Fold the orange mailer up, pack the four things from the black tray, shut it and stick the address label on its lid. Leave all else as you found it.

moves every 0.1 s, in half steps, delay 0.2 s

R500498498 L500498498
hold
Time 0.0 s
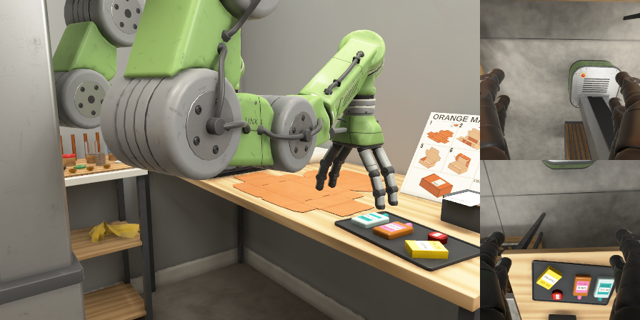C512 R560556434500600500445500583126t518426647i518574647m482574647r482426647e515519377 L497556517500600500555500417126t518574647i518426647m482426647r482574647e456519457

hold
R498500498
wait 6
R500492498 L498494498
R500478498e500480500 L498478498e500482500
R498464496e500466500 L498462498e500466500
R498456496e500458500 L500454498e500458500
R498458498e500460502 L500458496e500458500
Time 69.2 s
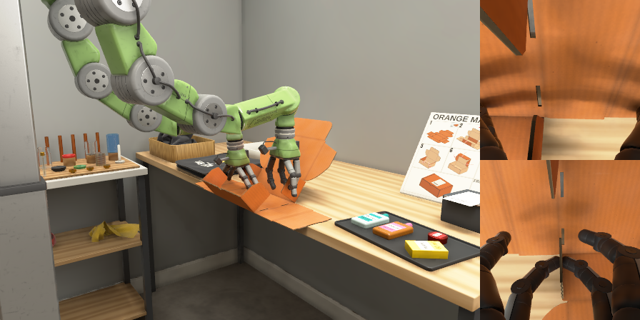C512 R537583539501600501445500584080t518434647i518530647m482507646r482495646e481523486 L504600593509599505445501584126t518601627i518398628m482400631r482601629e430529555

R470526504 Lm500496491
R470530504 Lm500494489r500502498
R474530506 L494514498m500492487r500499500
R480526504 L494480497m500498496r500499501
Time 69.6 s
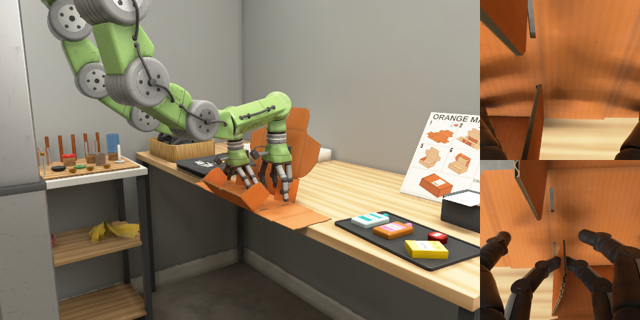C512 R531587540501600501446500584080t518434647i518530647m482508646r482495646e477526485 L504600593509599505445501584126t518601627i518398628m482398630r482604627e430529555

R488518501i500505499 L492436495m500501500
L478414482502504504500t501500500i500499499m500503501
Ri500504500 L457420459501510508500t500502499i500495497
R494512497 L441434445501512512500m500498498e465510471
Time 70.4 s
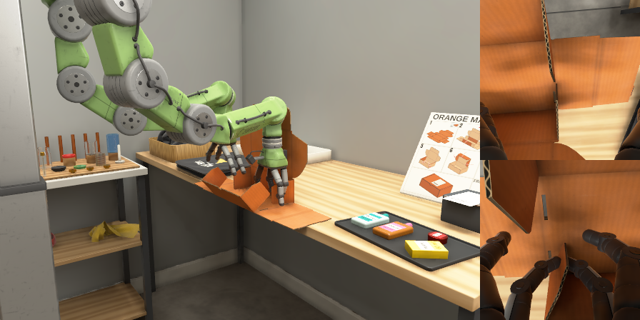C512 R529590541501600501446500584085t518434647i518535647m482507646r482495646e475528484 L490577580502600506454495589126t519601627i518398629m482401632r482602629e421531547

L415512441
L426532452
L447544466
L470552482
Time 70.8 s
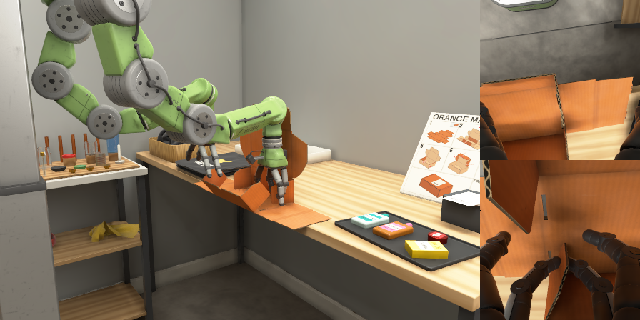C512 R529590541501600501446500584085t518434647i518535647m482507646r482495646e475528484 L472577567498600506457493590126t519601627i518398629m482401632r482600630e405532539

L492554497
L511536507
L523510516
L528490520m500497496
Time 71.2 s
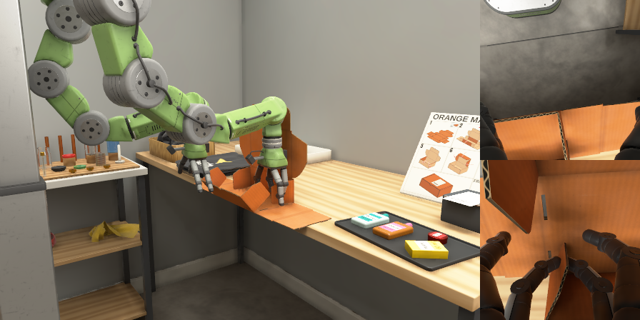C512 R529590541501600501446500584085t518434647i518535647m482507646r482495646e475528484 L467588564496600506457493590126t519601627i518398629m482401632r482600630e397536536

L528482518m500497496
L528484518m500497495
L530486520m500496494
L532490521m500496492
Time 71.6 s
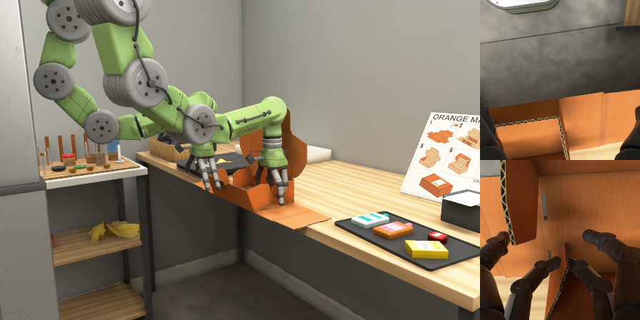C512 R529590541502600501446500584085t518434647i518535647m482507646r482495646e475528484 L474586568497600506458494590126t519601627i518398629m482401632r482600630e403536538

L532494519m500494491
L519496512m500492488
L506498505m500490486
L502498500m500489484
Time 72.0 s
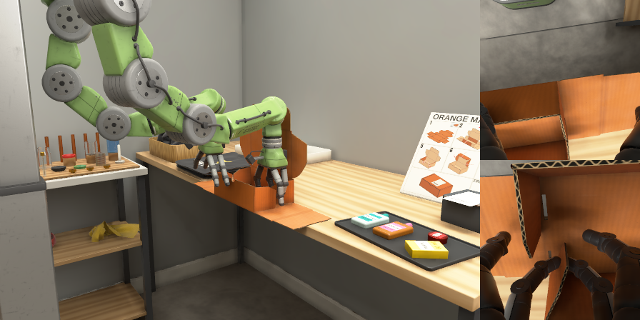C512 R529590541502600501446500584085t518434647i518535647m482507646r482495646e475528484 L480585572496600506458493590126t519601627i518398629m482400631r482600630e411534541

Lm500491485
Rt500506500i500495500 Lm500493487
Rt500520502i500493502 Lm500495490
Rt500530503i500485497 Lm500496491
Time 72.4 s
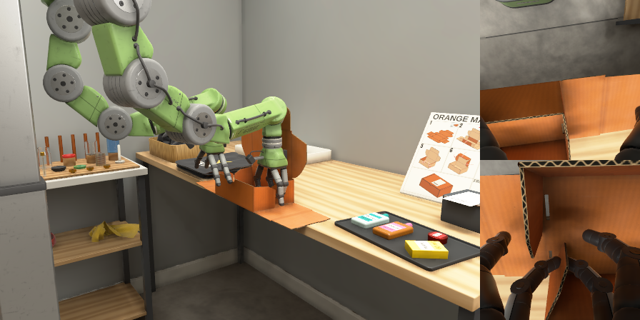C512 R529590541502600501446500584085t518434647i518535647m482507646r482495646e475528484 L481584572497600506458493590126t519601627i518398629m482391622r482600630e411534542

Rt500527501i500485496 Lm500497492
Rt500523500i500485496 Lm500497492
Rt500521499i500486495 Lm500497492
Rt500519498i500486494 Lm500498493
